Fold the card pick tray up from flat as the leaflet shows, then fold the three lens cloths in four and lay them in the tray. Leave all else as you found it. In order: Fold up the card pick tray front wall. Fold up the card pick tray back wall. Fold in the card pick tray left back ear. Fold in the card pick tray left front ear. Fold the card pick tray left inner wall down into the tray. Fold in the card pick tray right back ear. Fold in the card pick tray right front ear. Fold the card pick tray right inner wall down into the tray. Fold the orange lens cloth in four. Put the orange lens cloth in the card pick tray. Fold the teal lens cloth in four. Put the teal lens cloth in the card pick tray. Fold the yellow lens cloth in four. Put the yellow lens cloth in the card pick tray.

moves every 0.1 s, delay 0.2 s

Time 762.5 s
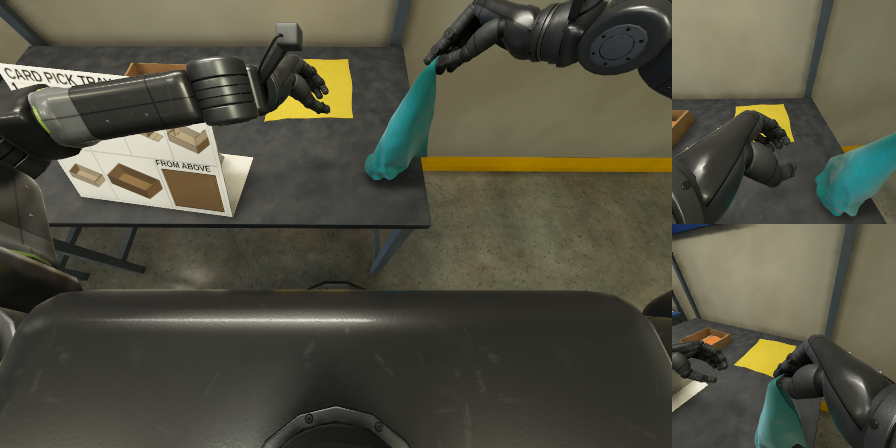C567 R539567354435576509489479597000t513543624i522550626m503549626r487547622l472549609e630542271 L492587354565574519518509402025t515472624i521433625m504430625r487430621l472428609e388559301 E500566

R498479497504501484500 L501502493500500492500
R498479497504501484500e492480511 Le497502497
R498479497503502483500
R498480497503502483500
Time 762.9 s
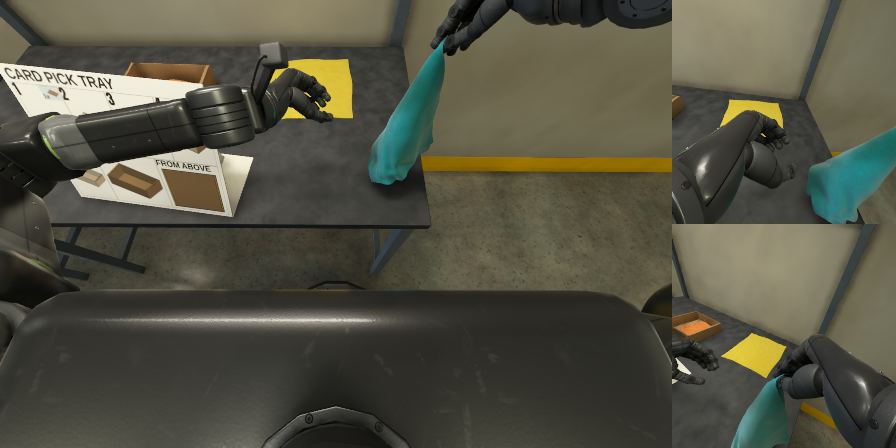C567 R540560353452587513485478596000t513543624i522550626m503549626r487547622l472549609e628537275 L493589351574565520520507402030t515476624i521431625m504431625r487430621l472428609e386565297 E500566

R499480497503503483500
R499480497504503483500
R498479497504504484500
R497480497504504484500
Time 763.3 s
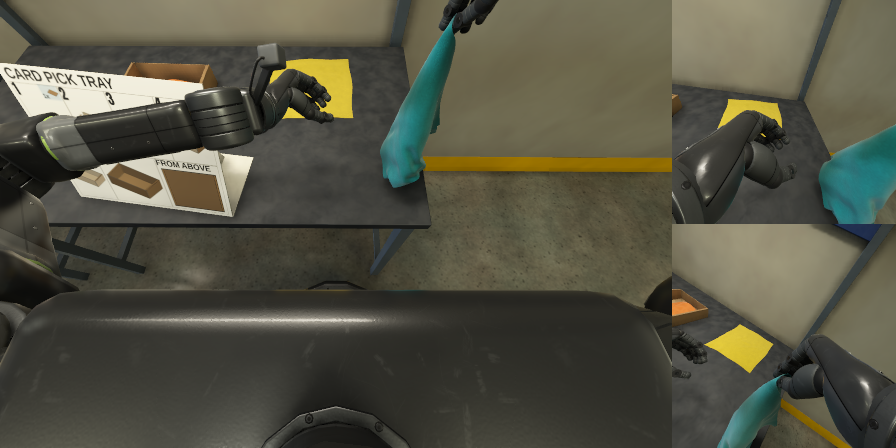C567 R540552353473595518482477596000t513543624i522550626m503549626r487547622l472549609e624529279 L493588351574564520520507402030t515476624i521431625m504431625r487430621l472428609e386564297 E500566

R498480497504505484500
R498482497503505485500
R499487498502504490500
R499494498501502495500
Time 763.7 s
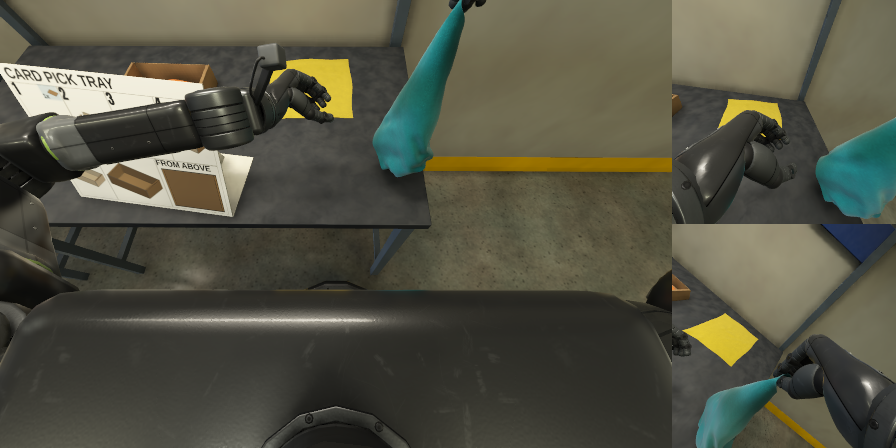C567 R541545352495597524483476595000t513543624i522550626m503549626r487547622l472549609e618521284 L493588351574564520520507402030t515476624i521431625m504431625r487430621l472428609e386564297 E500566

hold
hold
hold
R500499499
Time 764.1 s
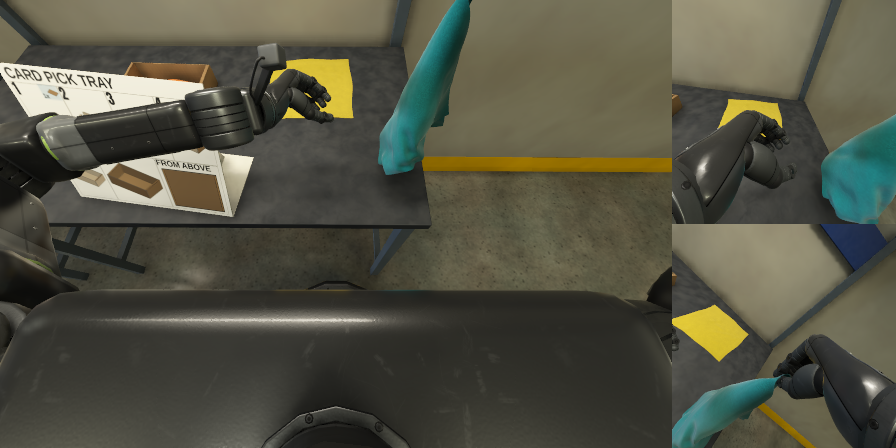C567 R541542352505597526484475596000t513543624i522550626m503549626r487547622l472549609e615517286 L493588351574564520520507402030t515476624i521431625m504431625r487430621l472428609e386564297 E500566

hold
hold
L500499500
hold
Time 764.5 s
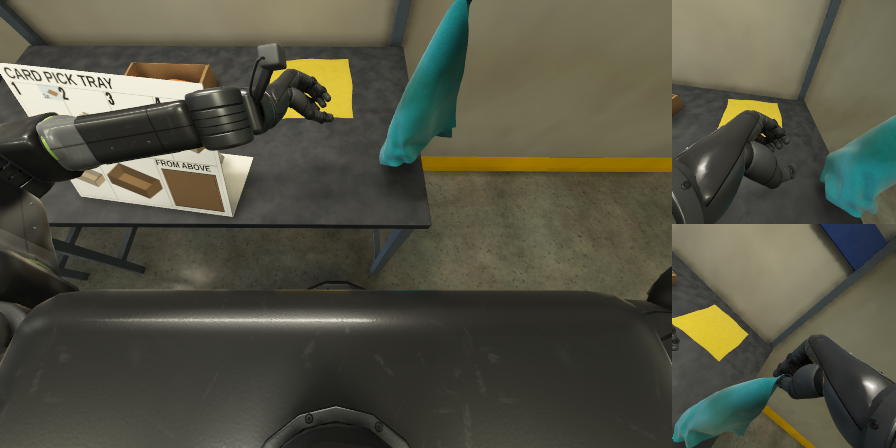C567 R541542352505597526484475596000t513543624i522550626m503549626r487547622l472549609e615517286 L493588351574564520520507402030t515476624i521431625m504431625r487430621l472428609e386564297 E500566

hold
L500499499
hold
hold
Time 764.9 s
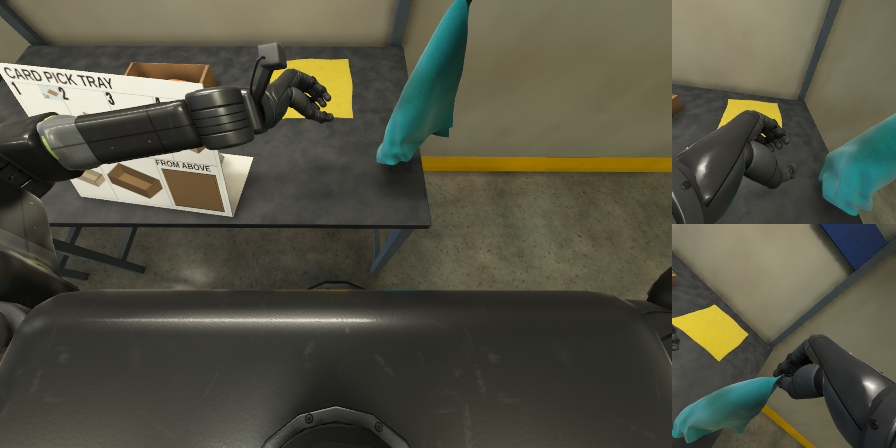C567 R541542352505597526484476596000t513543624i522550626m503549626r487547622l472549609e615517286 L493589351574564519520507402030t515476624i521431625m504431625r487430621l472428609e386564297 E500566

hold
hold
hold
hold
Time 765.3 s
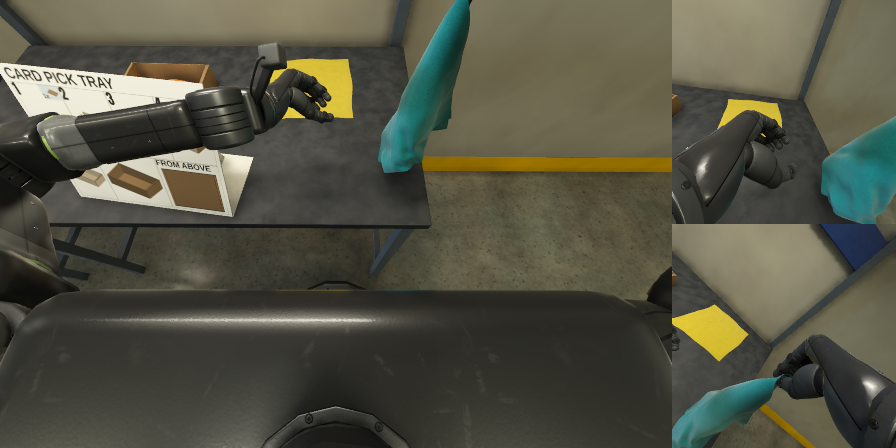C567 R541542352505597526484476596000t513543624i522550626m503549626r487547622l472549609e615517286 L493588351574564520520507402030t515476624i521431625m504431625r487430621l472428609e386564297 E500566

hold
hold
hold
hold
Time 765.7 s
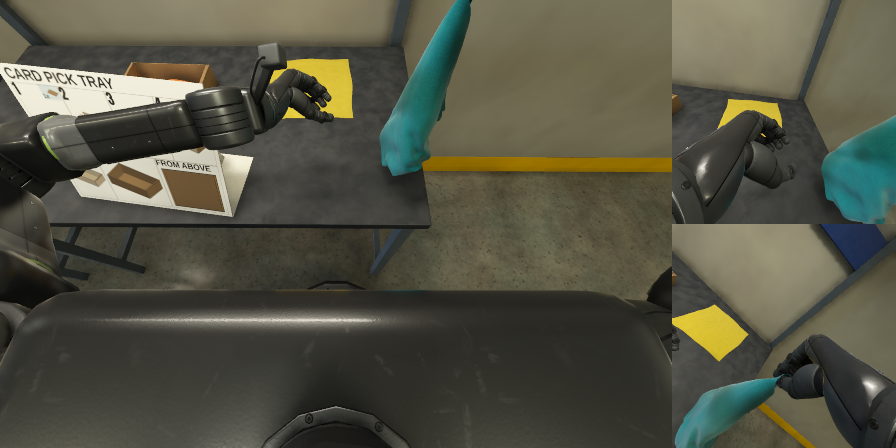C567 R541542352505597526484476596000t513543624i522550626m503549626r487547622l472549609e615517286 L493589351574564519520507402030t515476624i521431625m504431625r487430621l472428609e386564297 E500566

hold
hold
hold
hold
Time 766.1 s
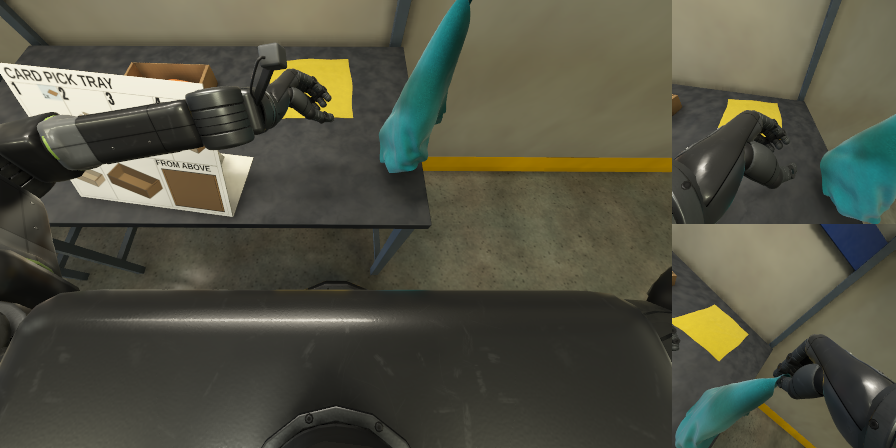C567 R541542352505597526484476596000t513543624i522550626m503549626r487546622l472549609e615517286 L493589351574564519520507402030t515476624i521431625m504431625r487430621l472428609e386564297 E500566

hold
hold
hold
hold
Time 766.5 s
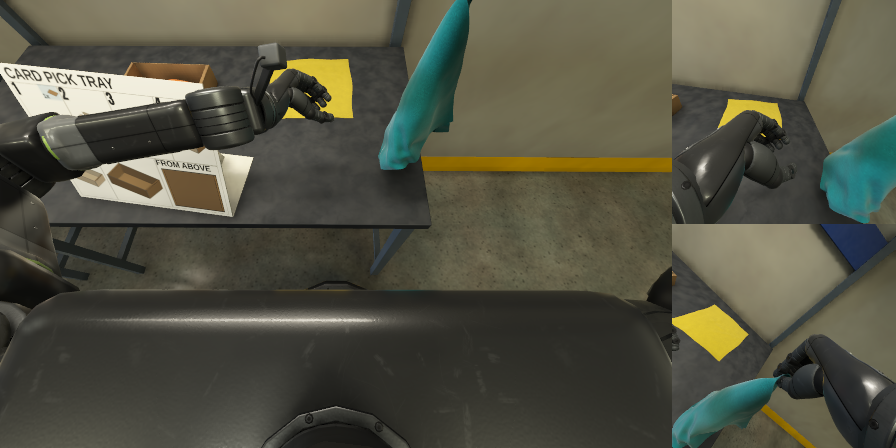C567 R541542352505597526484476596000t513543624i522550626m503549626r487547622l472549609e615517286 L493589351574564519520507402030t515476624i521431625m504431625r487430621l472428609e386564297 E500566

hold
hold
hold
hold
